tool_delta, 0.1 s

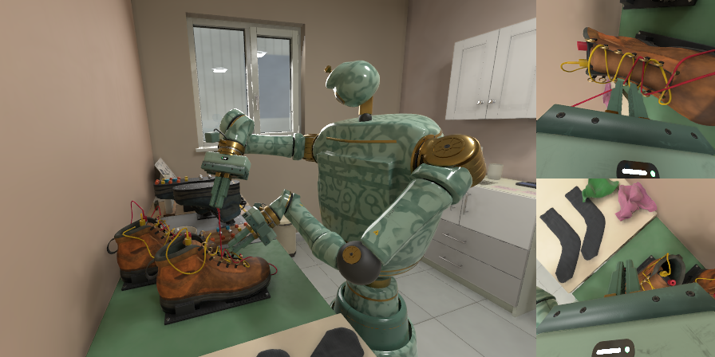R -131 184 562, -23 84 -48, -96 -14 23, 4. L -113 356 664, -80 51 -33, 50 86 12, 12. Base. Camera 1280, -1 22 97, 100 3 0

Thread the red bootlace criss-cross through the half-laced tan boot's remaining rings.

R533507445495525511496 L500500500500500500500 B500500500
